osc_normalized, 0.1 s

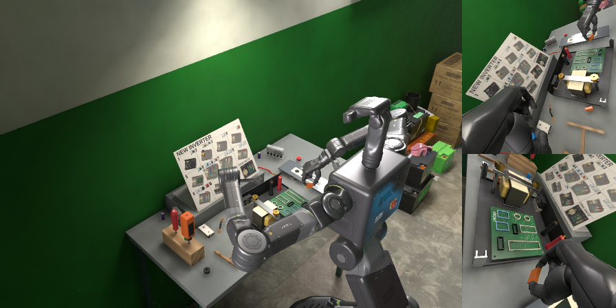R 351 -198 77, 0 0 -100, 69 72 0, 13, tips 15 27 124, 15 66 125, 7 45 63, -10 42 56, -22 41 51. L 367 299 271, 0 0 -100, -70 71 0, 27, tips 16 -18 107, 16 -76 107, 6 -43 74, -10 -40 66, -21 -39 60. Base. Camera -526 1189 1375, 58 -57 -57, -70 -71 -1

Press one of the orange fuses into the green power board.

[-0.022, 0.057, 0.005, -0.008, -0.003, 0.107, 1.00, 0.000, 0.000, 0.000, 0.000, 0.000, 0.000, 0.000, 0.000, 0.000, 0.000, 0.000, 0.000, 0.000, 0.000, 0.000, 0.000, 0.000, 0.000, 0.000, 0.000, 0.000, 0.44, 0.000, 0.000, 0.000, 0.000, 0.000, 0.000, 0.000, 0.000, 0.000, 0.000, 0.000, 0.000, 0.000, 0.000, 0.000, 0.000, 0.000, 0.000]
